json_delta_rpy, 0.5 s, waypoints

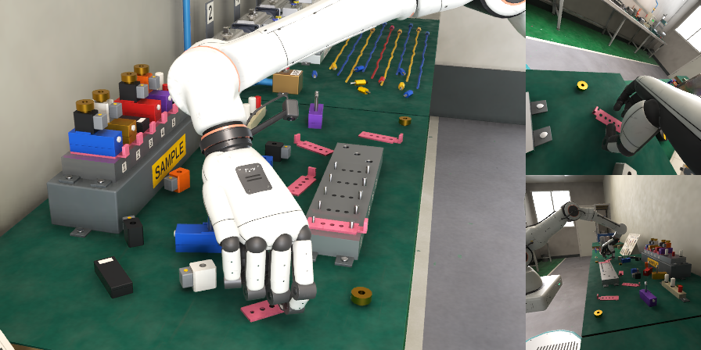R 529 454 15, -2 1 -100, -69 72 2, 20, tips 24 38 155, 24 96 156, 9 62 105, -14 57 94, -30 56 84. Base. Camera 350 1157 517, 24 -88 -41, -96 -27 2

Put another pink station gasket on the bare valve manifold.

{"arm": {"position": {"x": 0.3, "y": 0.4, "z": -17.0}, "rotation": {"roll": 0.3, "pitch": -0.2, "yaw": -0.2}, "thumb": {"thumb_x": -0.1, "thumb_y": -0.1, "thumb_z": 0.0}, "index": {"index_x": 0.0, "index_y": -0.2, "index_z": 0.0}, "middle": {"middle_x": 0.0, "middle_y": 0.1, "middle_z": -0.6}, "ring": {"ring_x": -0.1, "ring_y": -0.1, "ring_z": 0.0}, "little": {"little_x": 0.3, "little_y": 0.0, "little_z": 0.0}}, "base": {"forward": 0.6, "left": 0.1, "turn_left": 0.0}}
